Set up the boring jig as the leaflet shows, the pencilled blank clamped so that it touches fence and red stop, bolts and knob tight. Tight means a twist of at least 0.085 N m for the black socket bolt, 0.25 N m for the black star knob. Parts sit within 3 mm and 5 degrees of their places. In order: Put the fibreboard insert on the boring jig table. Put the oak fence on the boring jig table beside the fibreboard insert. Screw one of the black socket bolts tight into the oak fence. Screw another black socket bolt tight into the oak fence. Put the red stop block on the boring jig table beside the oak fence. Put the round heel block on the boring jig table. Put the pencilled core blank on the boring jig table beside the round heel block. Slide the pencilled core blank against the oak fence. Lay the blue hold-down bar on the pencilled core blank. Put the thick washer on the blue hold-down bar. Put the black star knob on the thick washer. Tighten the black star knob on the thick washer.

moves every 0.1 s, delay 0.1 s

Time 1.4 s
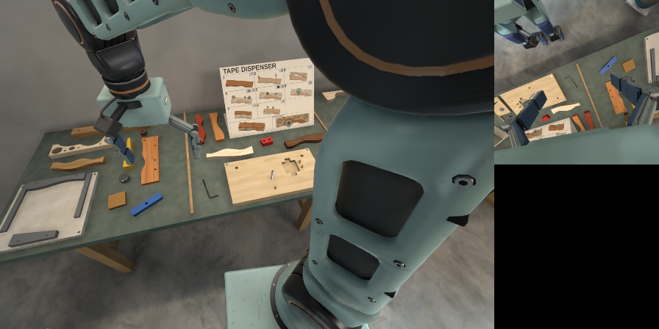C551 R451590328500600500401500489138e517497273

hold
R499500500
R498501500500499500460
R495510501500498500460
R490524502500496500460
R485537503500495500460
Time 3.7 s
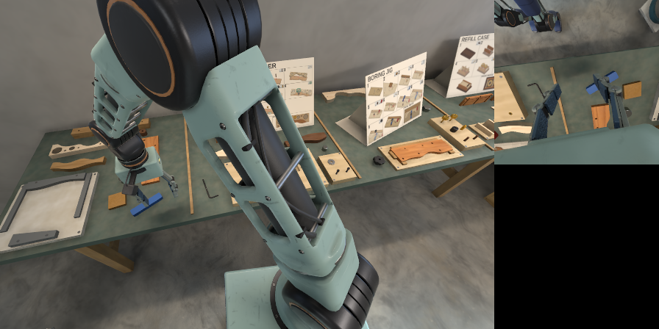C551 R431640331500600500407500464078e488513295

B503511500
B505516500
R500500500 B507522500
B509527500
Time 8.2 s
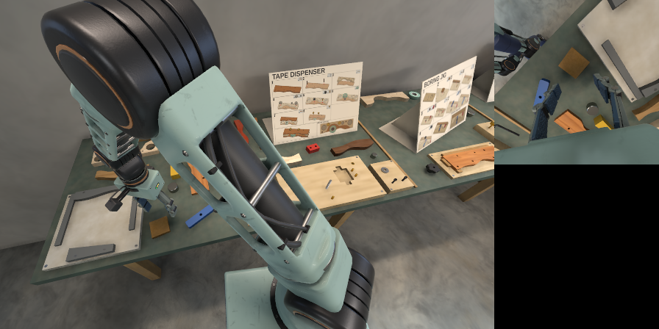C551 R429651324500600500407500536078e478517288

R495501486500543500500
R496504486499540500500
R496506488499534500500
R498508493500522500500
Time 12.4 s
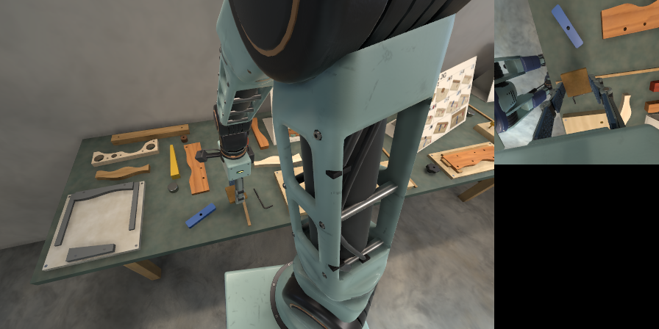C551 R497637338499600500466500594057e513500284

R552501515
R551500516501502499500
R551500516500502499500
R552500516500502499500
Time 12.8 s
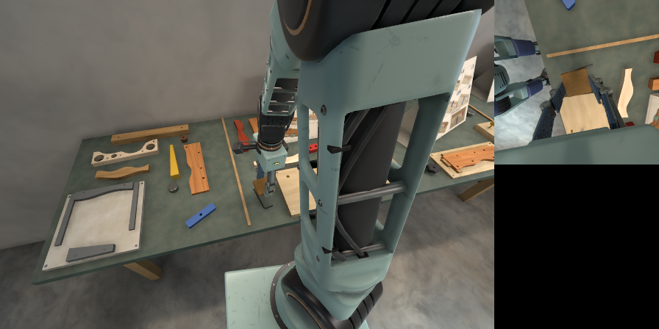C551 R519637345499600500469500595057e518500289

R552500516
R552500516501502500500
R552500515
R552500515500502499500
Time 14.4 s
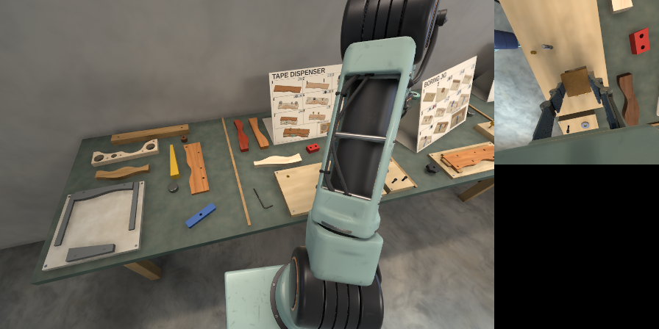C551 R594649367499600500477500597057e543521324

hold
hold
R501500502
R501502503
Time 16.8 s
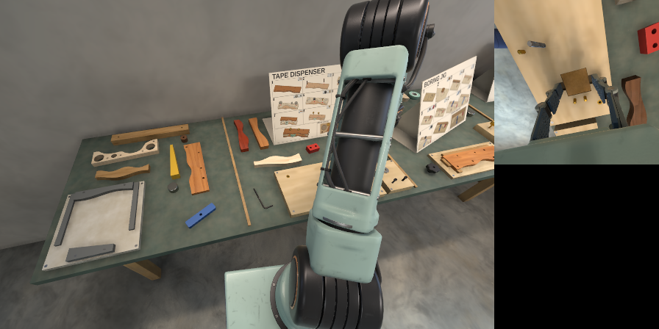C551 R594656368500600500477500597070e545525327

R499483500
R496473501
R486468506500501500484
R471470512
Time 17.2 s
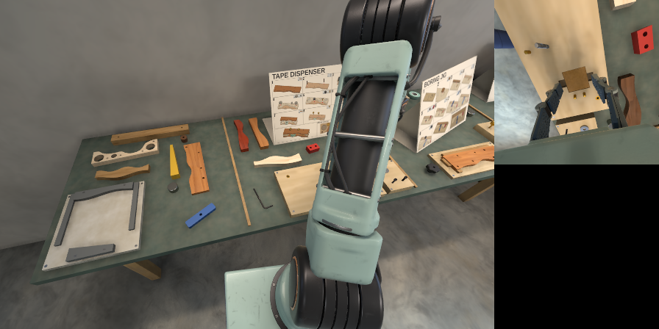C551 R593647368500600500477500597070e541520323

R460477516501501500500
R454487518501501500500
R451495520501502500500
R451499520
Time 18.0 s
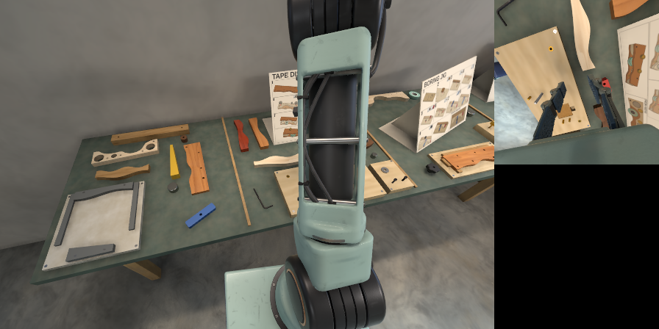C551 R554639384500600504481496598054e521516319

R450500520501501500500
R451500520501501501500
R451500519502502501500
R452501519
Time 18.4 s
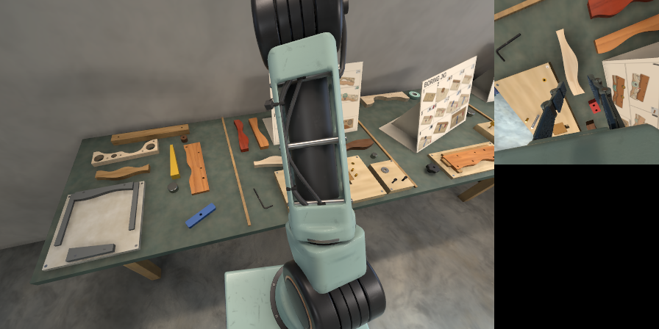C551 R532639393500600505484495599054e511519320

R450500520502501500500e474512503
R451500520501501500500
R451500520502502501500
R450500520
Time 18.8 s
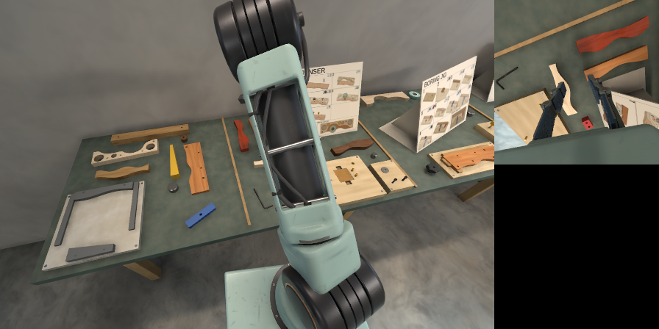C551 R511639401500600507486493599054e500525322

R451500520502501501500
R452500520502501500500
R455500518501502500500
R461500516501502501500
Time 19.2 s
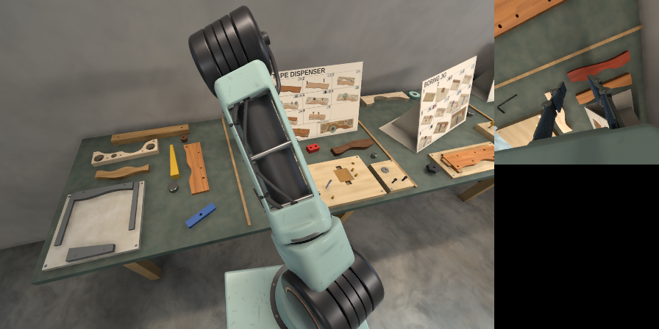C551 R490639410500600509488491599054e492533324

R469500513
R480500508
R490500504
R496500502501500500500
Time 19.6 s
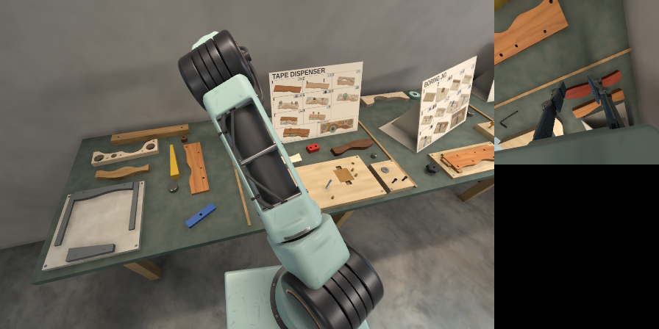C551 R478639415499600509490491599054e489538326

hold
hold
hold
hold
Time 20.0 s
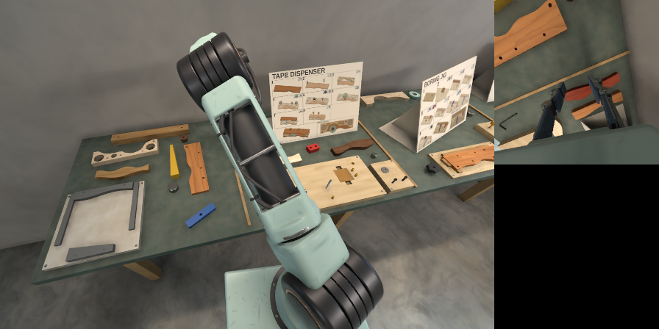C551 R477639415499599510490490599054e488538326

hold
B501502501
B502506501
B504511502
B506515504
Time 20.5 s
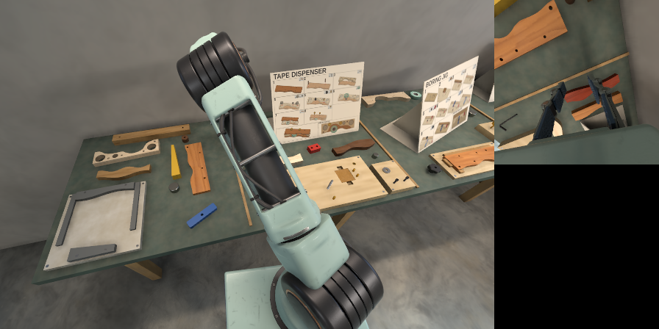C551 R477639415499599510490490599054e488538326

B507519505
B508523506
B510526506
B511529507
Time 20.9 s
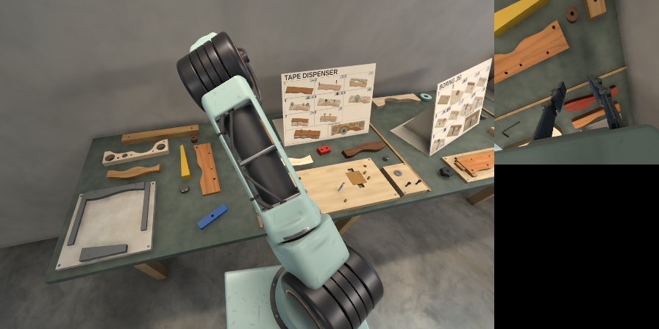C551 R477639415499599510490490599054e488538326

B512532508
B512534509
B513536509
B514538509
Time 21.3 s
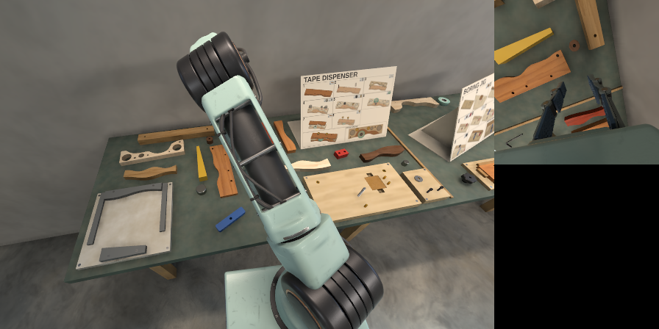C551 R477639415499599510490490599054e488538326

B514538509
B514538509
B514537509
B514536509
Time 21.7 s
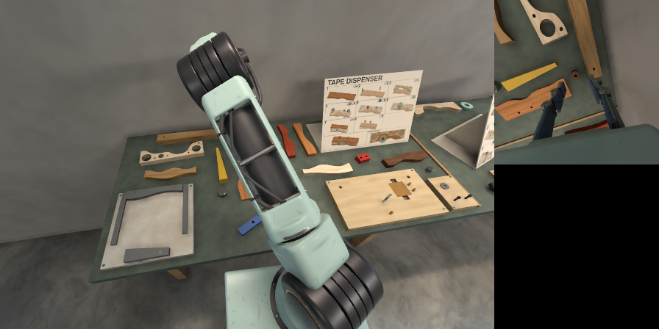C551 R477639415499599510490490599054e488538326

B513535509
B512534508
B511531507
B511528507
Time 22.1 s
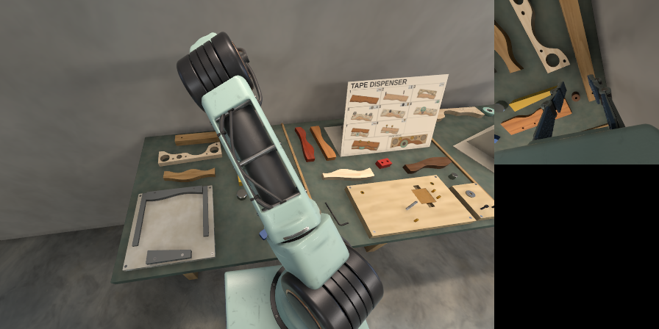C551 R477639415499599510490490599054e488538326

B509524507
B508522506
B506518504
B505513503
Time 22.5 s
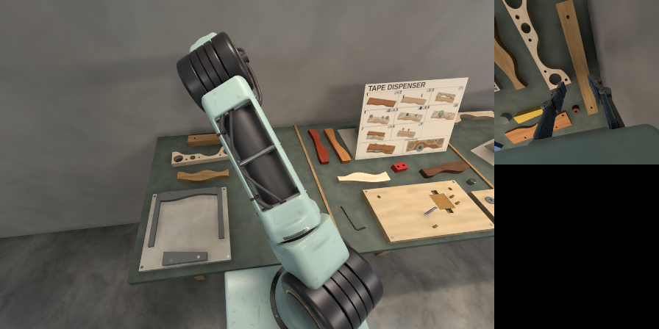C551 R478639415499599510490490599054e489538326

B504509502
hold
hold
hold
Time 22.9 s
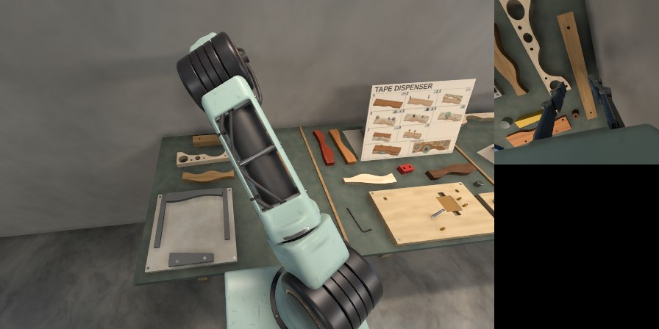C551 R478639415499599510490490599054e489538326

hold
hold
R498501503
R496502507
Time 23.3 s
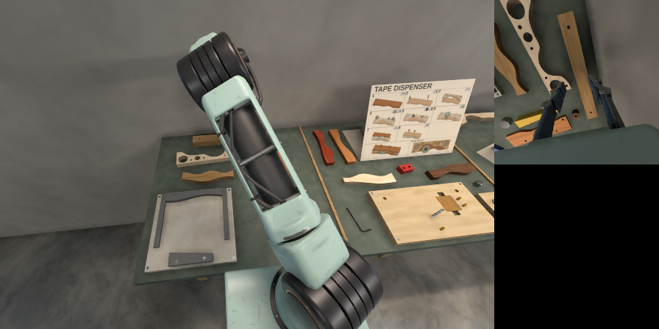C551 R477639415499599510490490599054e488538327

R494509510
R493515511
R495520508
R497520504
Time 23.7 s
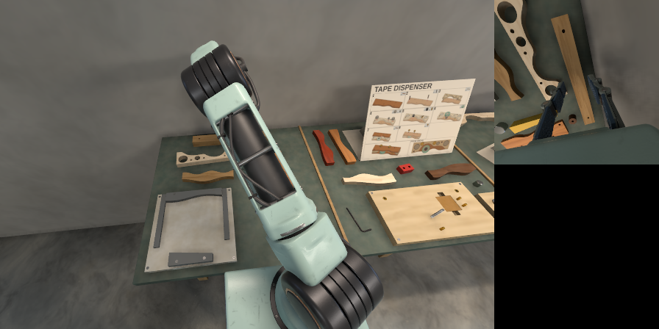C551 R475645419500600510490490599054e488545331

R499515501
R500510500
R500505500
hold
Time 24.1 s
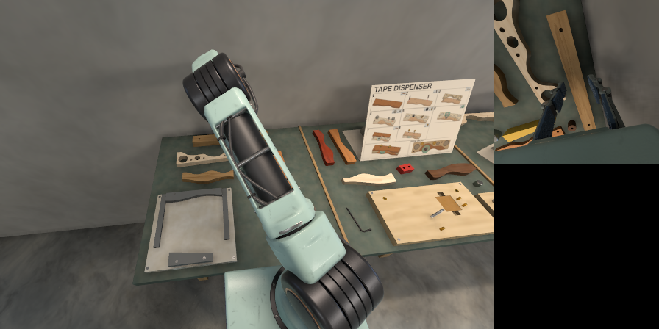C551 R475650419499600510490490599054e487548332

hold
hold
R503504500500500500496
R507508501
R510514501
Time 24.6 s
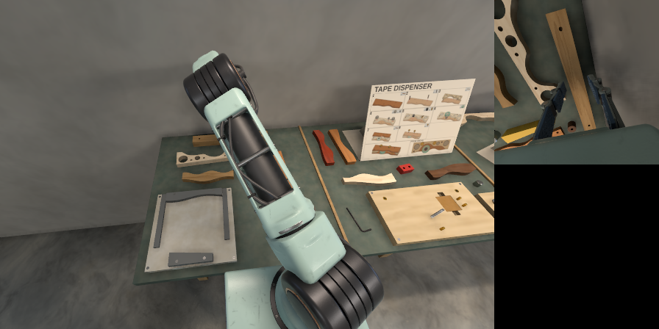C551 R476651420499599510490490599050e488548332

R511516501
R510516501
R508514501
R505510500
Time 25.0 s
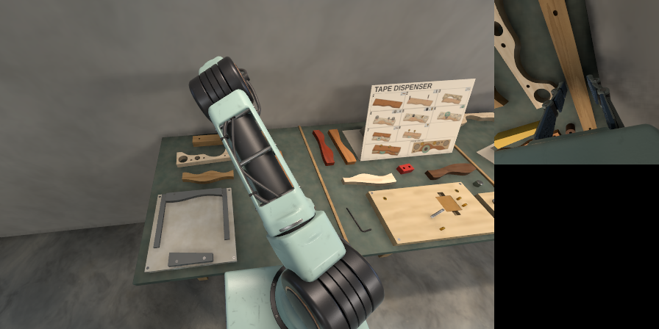C551 R480658420499600510490490599050e489550334

R503507500
R502503500
hold
hold
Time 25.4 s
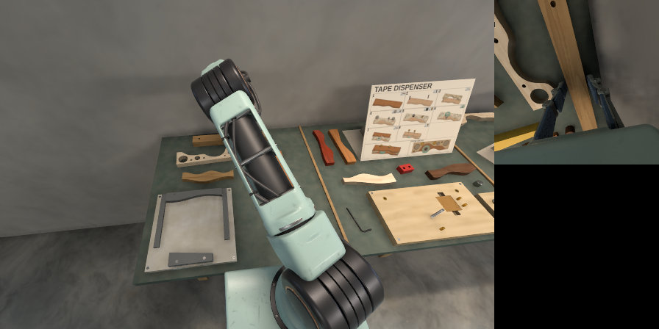C551 R481660420499599510490490599050e489551335

hold
R500500500500500500475
hold
hold
hold
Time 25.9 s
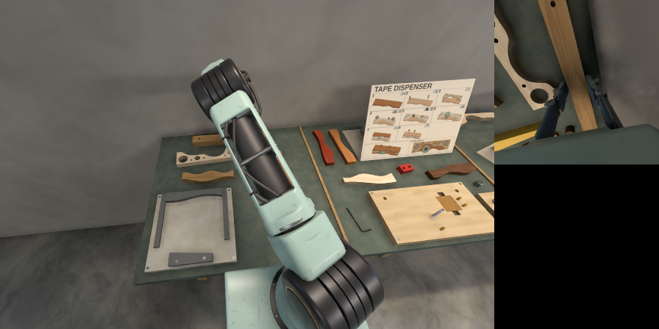C551 R481660420499599510490490599041e489551335

R500499500
R500494500
R500486500
R502474499
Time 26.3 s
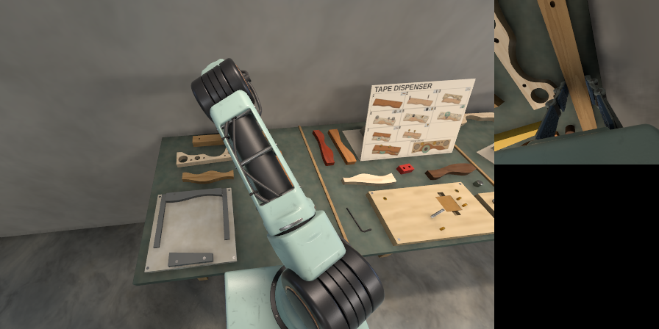C551 R481658420499600510490490599040e490549334

R506463497
R516457493
R528457489
R539469483499500500500
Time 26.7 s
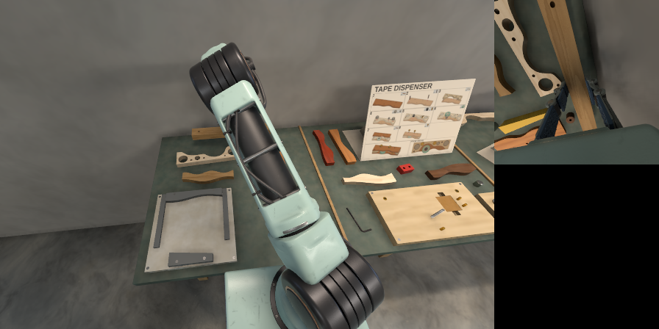C551 R486643418499599511489489599040e493537329

R546481480
R550492479498500500500
R551496478
R551499478
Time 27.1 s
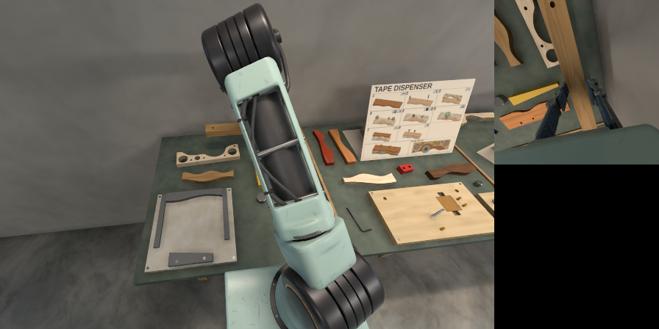C551 R506636410499600509489491599040e502526324

R551499478499500499500
R551499478498500499500
R551499478e517490496
R551499479e518491496
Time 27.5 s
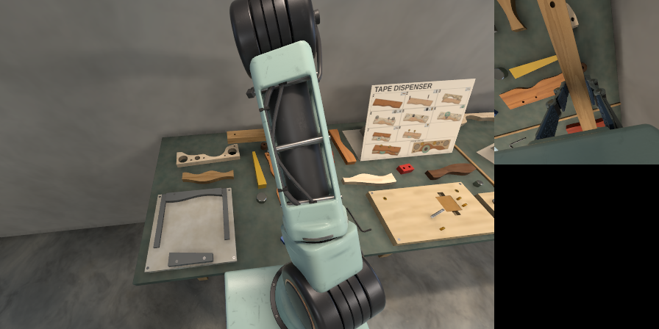C551 R528636400499600508489492599040e511520321

R550499478499501499500
R551498478
R551498478499500499500
R552499478498500500500
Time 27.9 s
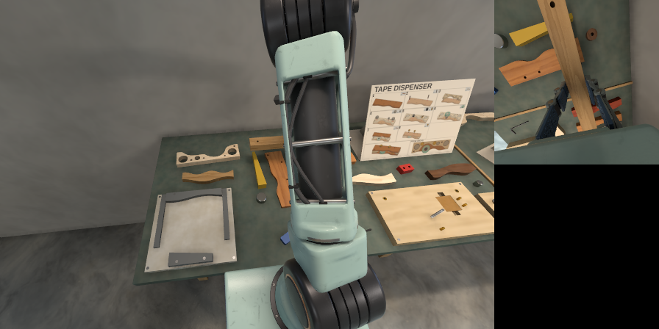C551 R550636391500600507490493599040e521517319

R552499478
R550499478
R551499478499500499500
R551499478
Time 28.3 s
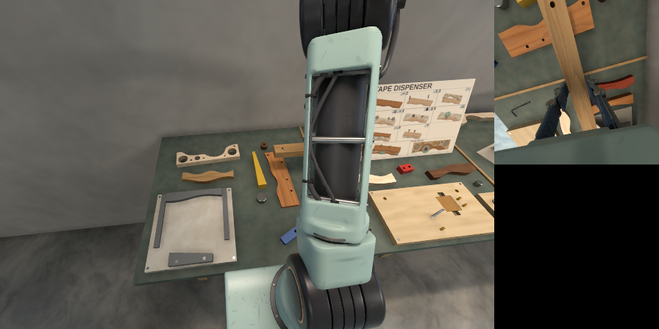C551 R572636381499600505489495599040e532516319

R551499479499500499500
R551499478
R551499478499500499500
R551499478
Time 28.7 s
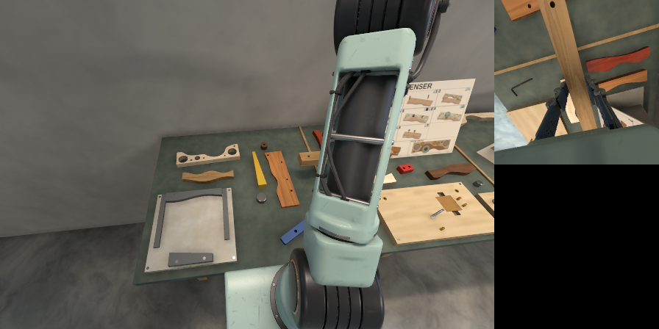C551 R595636372500600504489496599040e543517319

R550499479499500499500
R550499478
R551499478499501499500
R552498478
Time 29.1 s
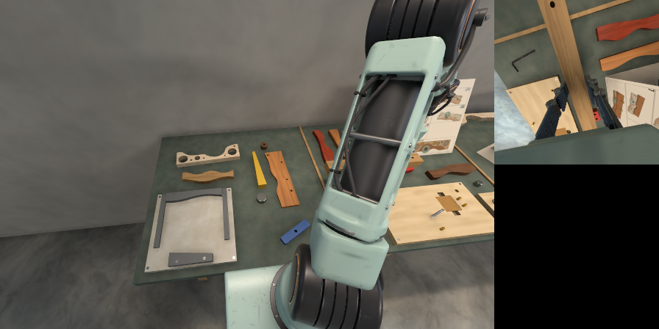C551 R617636362500600502489498599040e555521319

R551499478499500499500
R550500478
R550501479499500499500
R548506479
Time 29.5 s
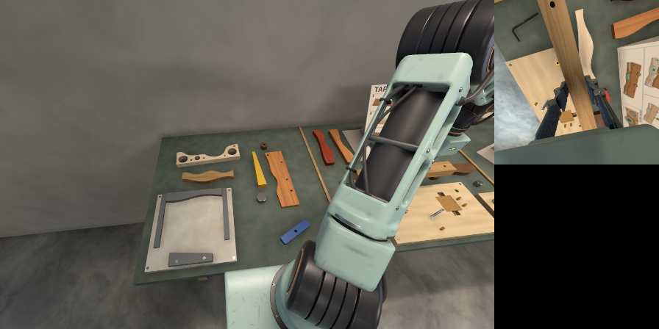C551 R639636353501600501489499599040e569527319

R544512481
R533520486
R521523491
R508520497
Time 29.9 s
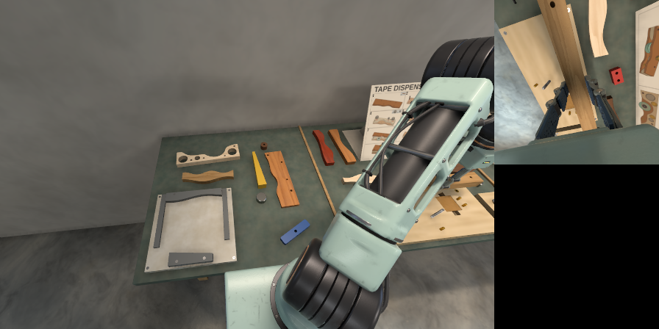C551 R655643345500600500489500599040e581537318

R502513499
hold
hold
R500499500
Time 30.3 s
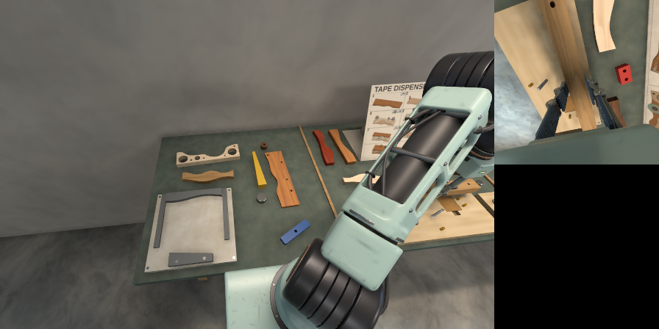C551 R657648345501600500489500599040e582538319

R500499500499500500500
hold
hold
R500500500
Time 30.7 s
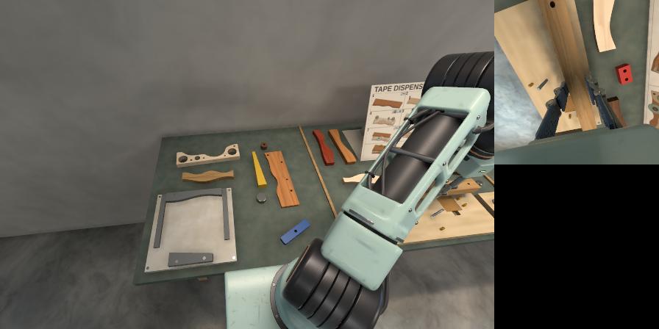C551 R657648345501600499489501599040e582538319

R500502501
R501505501
R502506501
R502507502501500501500
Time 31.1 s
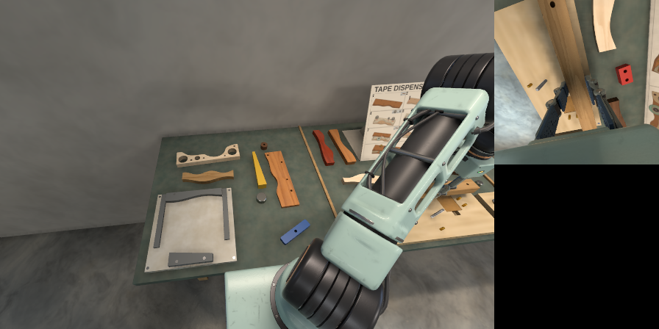C551 R657649345501600499489501599040e583540320

R501508502
R501507501
R501504501
R501502500
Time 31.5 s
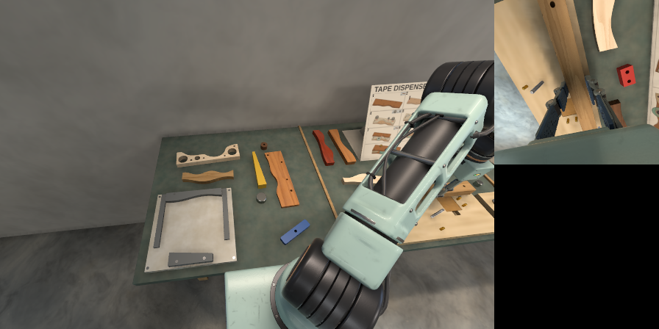C551 R658653346500600500489500599040e584542320

R500501500
hold
hold
R499501500499500500512
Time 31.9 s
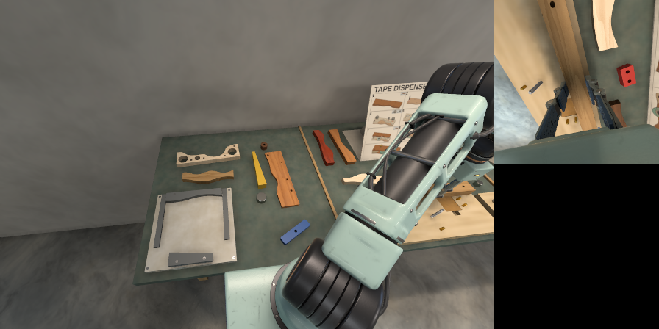C551 R658653346500600500489500599039e584542320

hold
R500501500
hold
R500498499
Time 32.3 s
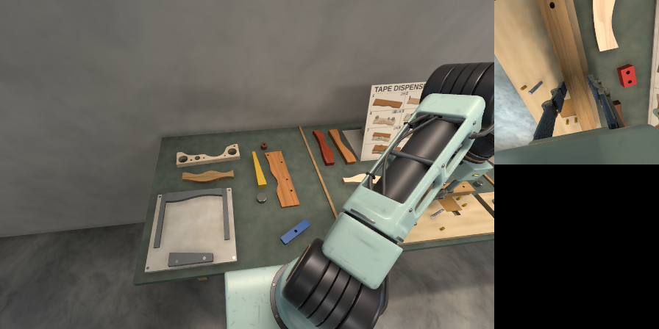C551 R658654346500600500489501599052e584543320

R500492500
R500484499500497500500
R501475496500493500500e495488495
R502473490500483500478e497485490
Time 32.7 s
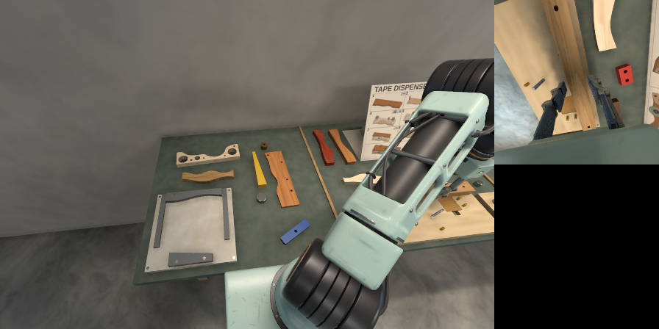C551 R658647345501600500484500599052e583539319

R504479484500471501500e501485485
R505486479500463501500
R505491478500461500500
R505495478500460500500
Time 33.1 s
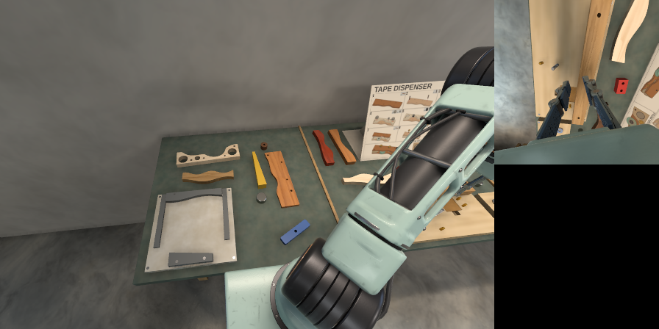C551 R660640337500600500439500579030e584533311

R505496478500459500500
R505498478500459500500
R505498478500460500500
R505499480500463500500
